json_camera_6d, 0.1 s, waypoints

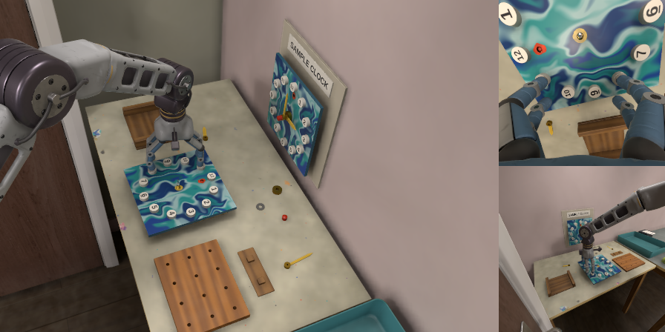R -190 -18 1189, -7 69 72, -98 8 -18, 103, tips 19 -59 145, 18 60 145, -18 59 147, -18 -59 146. Base. Camera 1723, 7 -68 -73
{"arm": {"position": [-0.190, -0.018, 1.189], "rotation": [0.184, 0.722, -0.667, -0.980, 0.084, -0.179], "gripper": 0.103, "thumb": [0.019, -0.059, 0.145], "index": [0.018, 0.060, 0.145], "middle": [-0.018, 0.059, 0.147], "ring": [-0.018, -0.059, 0.146]}, "base": [0.000, 0.000, 0.000]}

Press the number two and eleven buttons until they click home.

{"arm": {"position": [-0.194, 0.002, 1.208], "rotation": [0.182, 0.736, -0.652, -0.975, 0.046, -0.220], "gripper": 0.101, "thumb": [0.018, -0.059, 0.148], "index": [0.018, 0.058, 0.148], "middle": [-0.018, 0.058, 0.147], "ring": [-0.018, -0.058, 0.147]}, "base": [0.000, 0.001, 0.000]}
